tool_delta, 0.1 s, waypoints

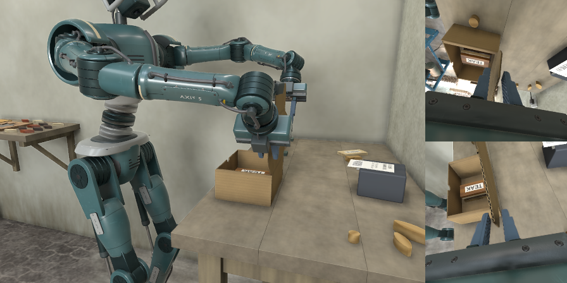R 127 187 663, 26 70 67, 93 -1 -36, 22. L 234 159 953, -17 87 -47, 93 0 -35, 22. Base. Camera 346, 0 23 97, 100 1 0

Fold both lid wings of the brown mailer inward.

R500500500499499501478 L500500499500500501490 B500500500
